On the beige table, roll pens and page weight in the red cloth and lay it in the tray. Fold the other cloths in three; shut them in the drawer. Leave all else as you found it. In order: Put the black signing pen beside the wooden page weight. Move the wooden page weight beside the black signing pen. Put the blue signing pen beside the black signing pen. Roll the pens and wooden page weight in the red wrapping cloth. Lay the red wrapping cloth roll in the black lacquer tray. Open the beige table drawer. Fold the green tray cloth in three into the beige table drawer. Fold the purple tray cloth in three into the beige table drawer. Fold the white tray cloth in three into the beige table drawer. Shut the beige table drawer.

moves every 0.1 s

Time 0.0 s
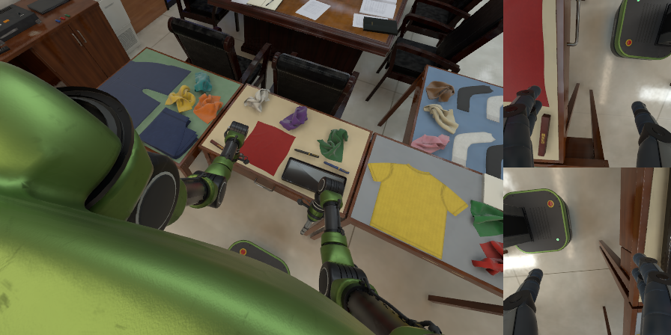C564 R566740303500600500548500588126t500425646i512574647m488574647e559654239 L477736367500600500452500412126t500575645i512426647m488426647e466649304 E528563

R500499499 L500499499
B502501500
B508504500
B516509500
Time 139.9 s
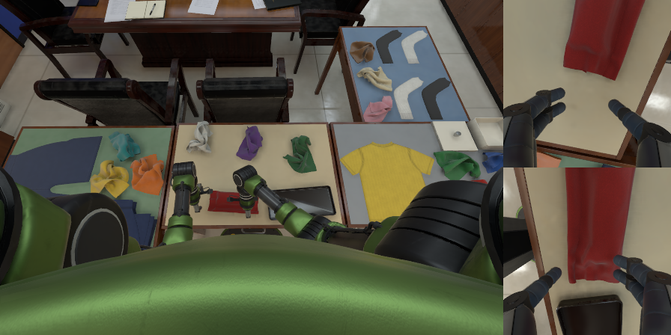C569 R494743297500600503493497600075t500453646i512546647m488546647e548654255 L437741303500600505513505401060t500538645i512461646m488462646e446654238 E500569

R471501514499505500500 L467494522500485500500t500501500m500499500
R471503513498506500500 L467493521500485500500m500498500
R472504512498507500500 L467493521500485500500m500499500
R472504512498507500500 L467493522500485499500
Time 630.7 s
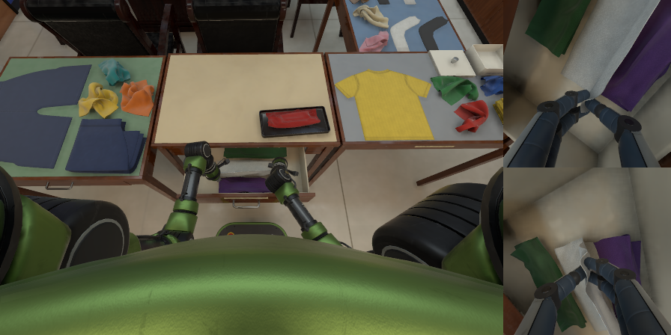C569 R529729333500598519475518405000t500495646i512504648m488505647e563653232 L458729332500596528544525414000t500506646i512496647m488498647e445655247 E500569

R500504512 L499505511
R500505516 L500506516
R500507518501500500500 L500507518501500500500
R500508518502500500500 L500508518
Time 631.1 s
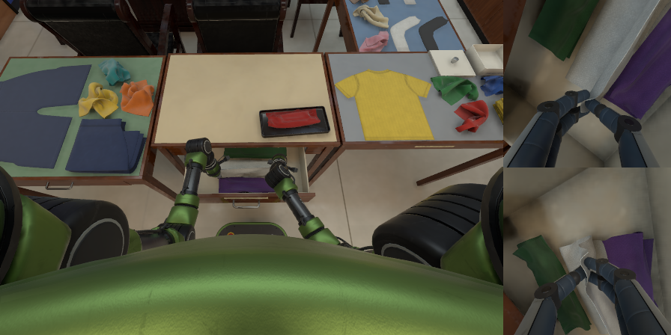C569 R529731338500598519475518405000t500495646i512504648m488505647e561654236 L458732337500596528544526414000t500506646i512496647m488498647e445655252 E500569

R500509517503500500500 L499509516
R501509515503500500500 L499509515502500500500
R501510514504500500500 L500510514503500500500
R500511513505500500500 L500511514504500500500
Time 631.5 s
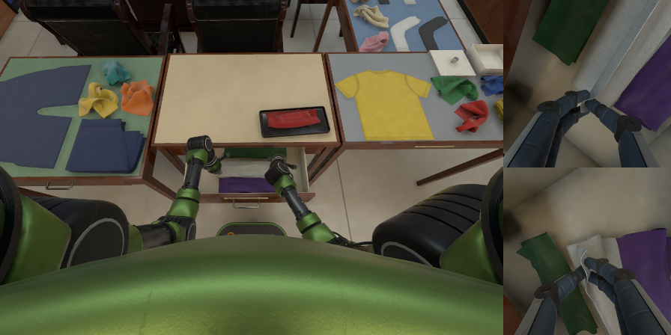C569 R529735343500597523475522406000t500495646i512504648m488505647e559654240 L458735342500595530544527415000t500506646i512496647m488498647e445654257 E500569

R500513512506501500500 L500512513504500500500
R500513512507500500500 L499513511505500501500
R500513511506500500500 L499512511
R501513510505500500500 L500513510504500500500
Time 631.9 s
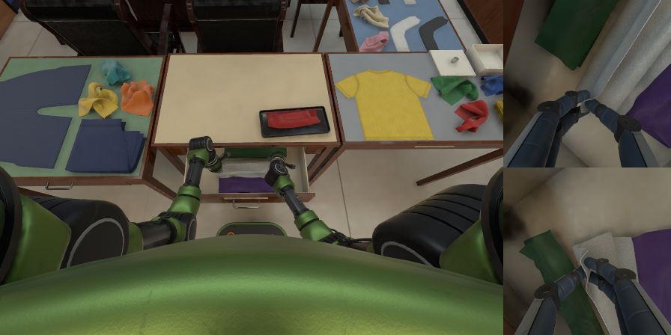C569 R529739347500596529475528407000t500495646i512504648m488505647e557655243 L458739347499594535544531416000t500506646i512496647m488498647e446654260 E500569

R500513509505500500500 L500513509504500500500
R500512508505500500500 L500512508
R500509505 L499508505
L500504503502500500500
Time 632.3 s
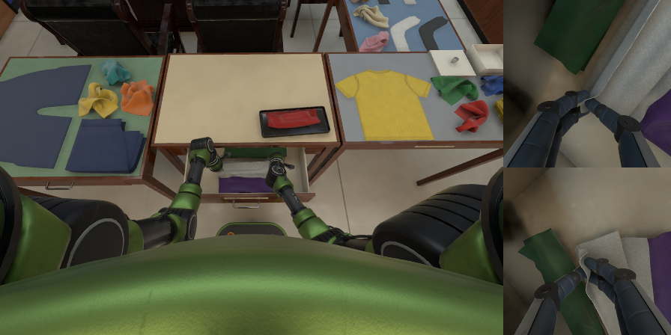C569 R529743350500594533475532409000t500495646i512504648m488505647e556655246 L458743349500593537544534417000t500506646i512496647m488498647e446653263 E500569

hold
hold
hold
hold
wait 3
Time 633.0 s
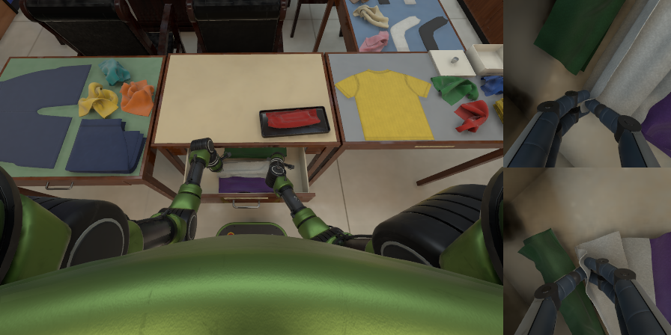C569 R529743350500594534475533409000t500495646i512504648m488505647e556655246 L458743350500592538544535417000t500506646i512496647m488498647e446653263 E500569

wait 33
R501499500503499500500t500513493i500489494m500489495 L499499501501501501500t500488494i500510495m500509495
R501499502505499499500t500502497i500499497m500499498 L499499502503502501500t500498497i500501497m500499497
R501499502506498499500t500490499i500510498m500509499 L499499503505503501500t500509499i500490499m500488499
R501498503506498499500t500486499i500513499m500513499 L499499503506503502500t500513500i500487500m500485500
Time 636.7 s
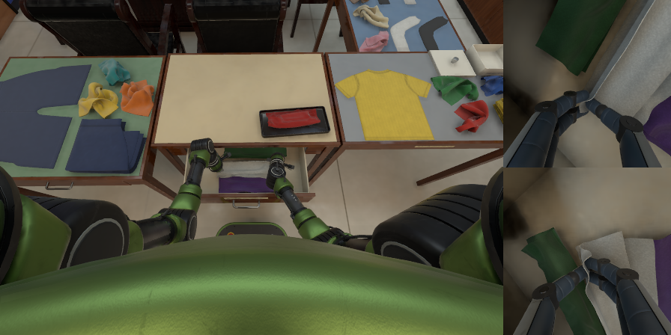C569 R529743351500593537476536410000t500493645i512506646m488507647e556655246 L458743350500591541542537417000t500508645i512493646m488495646e446653262 E500569

R500498503507497499500t500486500i500513500m500513500 L499499503506503502500t500514501i500487500m500485500
R500498503507497499500t500493500i500507500m500507500 L499499504506503502500t500507500i500493500m500492500
R500499503507497499500i500503500 L499499504505503502500t500502500m500497500
R500499503507497499500 L499499504505503502500
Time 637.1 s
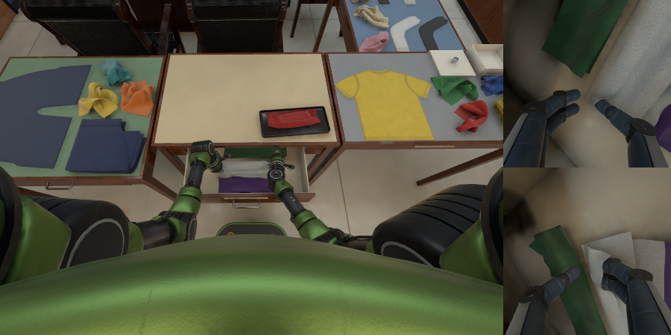C569 R529743352500590544479543412021t500481645i512518646m488518646e556655245 L457743352499588547539543419021t500520645i512482646m488482646e446654260 E500569

R500499503507497499500 L499499503505503501500
R500499503506497499500 L499499503506503501500
R500499502505498499500
hold
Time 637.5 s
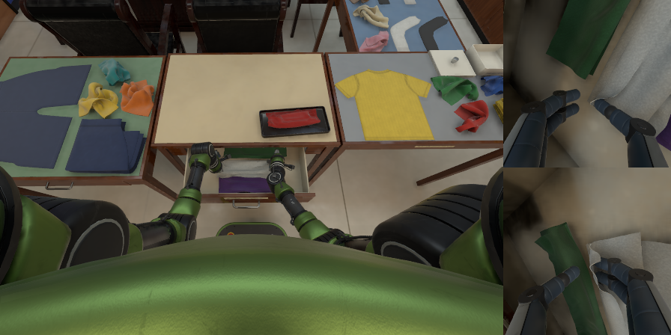C569 R529742354500586550483550415021t500481645i512518646m488518646e556655245 L457743353500586552535548420021t500519645i512482646m488482646e446654259 E500569

hold
hold
hold
R500499502501498499500 L502499502501505504500
